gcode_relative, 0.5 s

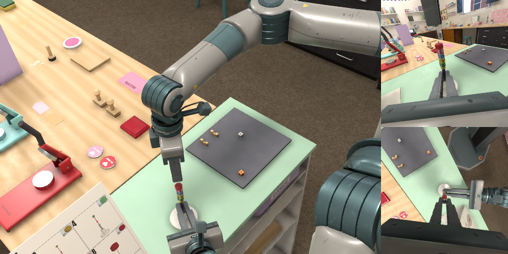R 503 235 1012, 0 0 -100, -78 63 0, 13. L 498 240 867, 81 -48 -34, -51 -86 -1, 9. Base. Camera -4 624 1833, 52 -46 -72, -73 -68 -8

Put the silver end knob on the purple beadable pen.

T1 G91 G1 X-0.2 Y0.2 Z-10.3 A0.0 B0.0 C0.0 S0.0
T2 G91 G1 X0.0 Y0.0 Z0.0 A0.0 B0.0 C0.0 S0.3
